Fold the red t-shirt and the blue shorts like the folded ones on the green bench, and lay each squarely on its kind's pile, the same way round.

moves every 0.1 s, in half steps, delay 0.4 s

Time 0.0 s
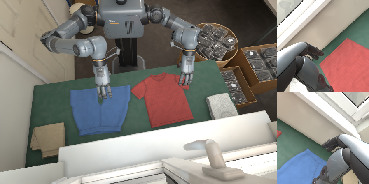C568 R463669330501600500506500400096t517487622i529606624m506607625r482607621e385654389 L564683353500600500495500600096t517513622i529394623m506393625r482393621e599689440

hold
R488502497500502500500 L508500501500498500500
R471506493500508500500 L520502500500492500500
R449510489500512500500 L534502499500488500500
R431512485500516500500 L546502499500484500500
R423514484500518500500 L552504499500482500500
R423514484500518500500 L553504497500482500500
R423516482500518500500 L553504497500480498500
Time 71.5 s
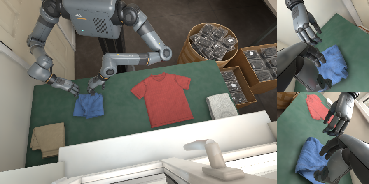C568 R398708337501599485597495476041t517518623i526575624m506576624r485576621e331691421 L438709342500599486595504530044t517483623i526423624m506423624r485423621e541683390

R500506500500530496500 L500506500504486504500
R500506500500530496500 L498506502504486504500
R500508502502530496500 L500506502502486504500
R500508502502530496500 L500508502502484504500
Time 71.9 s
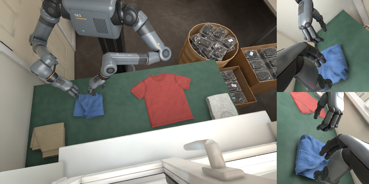C568 R397709337501599486589493455041t517518623i526575624m506576624r485576621e332694425 L438710343499599487591506540044t517483623i526423624m506423624r485423621e540686393

R500508502500530496500e520520518 L500508502502484502500
R500508502500530496500e522522518 L500508500502486502500
R500510500502530496500 L498508500502486504500
R500510500502530496500 L498510502502486504500
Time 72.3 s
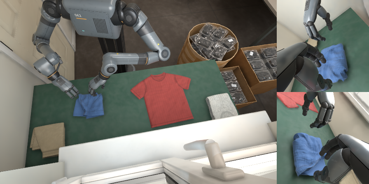C568 R397711338501599488576491435042t517518623i526575624m506576624r485576621e334697430 L438711343497599489586508550044t517483623i526423624m506423624r485423621e539689395

R500510502500530496500 L498510502502486504500
R500512502500528498500 L498512502502486504500
R502512502502530498500 L498512502502486502500
R502512502502530496500 L500512500502486502500
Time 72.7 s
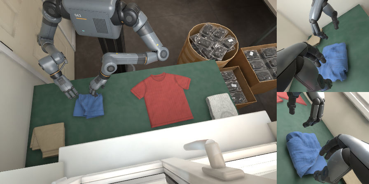C568 R397713338502599489558490419042t517518623i526575624m506576624r485576621e339701433 L437713343496599490579510560044t517483623i526423624m506423624r485423621e538692398

R500514502502530496500 L500512500504486504500
R500516502500528496500 L498516502502486504500
R504526504500526498500 L492526501500486502500
R508536505498524500500 L486538501500486502500
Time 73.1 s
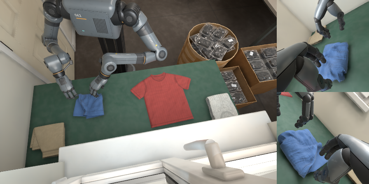C568 R397715338502599489538489408042t517518623i526575624m506576624r485576621e344705436 L437716343494599491572510568044t517483623i526423624m506423624r485423621e536695401

R512548505498522500500 L480552500498486502500
R514554505498520500500 L476560500498488500500
R512548505498516500500 L478550500498492500500
R510534503498510500500 L486536501498494502500
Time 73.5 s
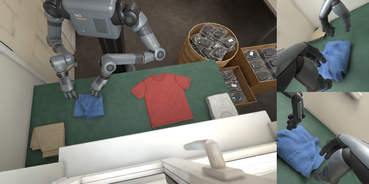C568 R397720339502599490517489402042t517518623i526575624m506576624r485576621e350709440 L436720343493599491564511576044t517483623i526423624m506423624r485423621e533699404

R506518503500506500500 L494520501
L498506502500498500500
hold
hold
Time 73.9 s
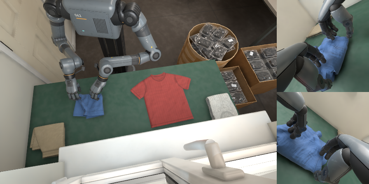C568 R400731340501599488504488401042t517518623i526575624m506576624r485576621e356711445 L431732343493599490557512581044t517483623i526423624m506423624r485423621e527704408

R498502500 L500500498
R502510500 L500510498
R504522500 L500520500
R504526498 L500524500
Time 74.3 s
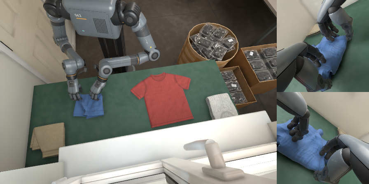C568 R400732340501599488502488401042t517518623i526575624m506576624r485576621e356712445 L430733343493599489556513582044t517483623i526423624m506423624r485423621e527705409

R504522498 L500522500
R504516500 L500518500
R502510500 L500512500
R500510500i500501500m500501501 L500510500i500500501
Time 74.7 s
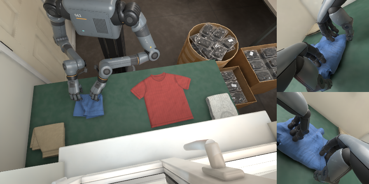C568 R401735340501599488502488401042t517518623i526575624m506576624r485576621e357712446 L430736343493599489556513582044t517483623i526423624m506423624r485423621e527705409

Lm500499501
R500510498
Ri500500501 Li500501500
Rt500500501 L500510500
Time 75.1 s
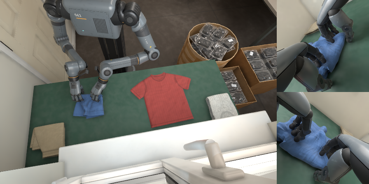C568 R401738340501599488502488401041t517518623i526575624m506576624r485576621e357712447 L430738343492599489556514582043t517483623i526423624m506424624r485423621e527705410

hold
Ri500501500
R498510500 Lm500498502
hold
Rt500499500 L500510500
Ri500501500 Li500500499
hold
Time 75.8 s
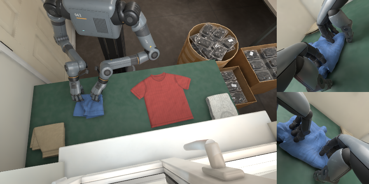C568 R401738340501599488502488401042t517518624i526576625m506576625r485576621e357712447 L430738343492599488556514582043t517483623i526423625m506424625r485423621e527705410

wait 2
Rt500502500i500498500m500497500r500496500 Lt500498500i500502500m500502500r500503500
R500508496t500508500i499492500m500491500r501494500 L498510496t500492501i499507501m500509500r501508500
R499508492t500503500i500498500m500499500 L497510494t500489501i499511501m500511500r501511500
R499510490t501516497i499492499m500496499r500496500 L497510494t500491500i499510500m500505500r500505500
R499508492t503529491i499484496m500493497r500495500 L498512496m500498500r500505500
R499508492t504537486i498479494m500489497 L498512498t500493498i500505498m500503499r500505500
R499508494t503527488i498481494m500490497r500496500 L498510496t501481494i499512497m500507499
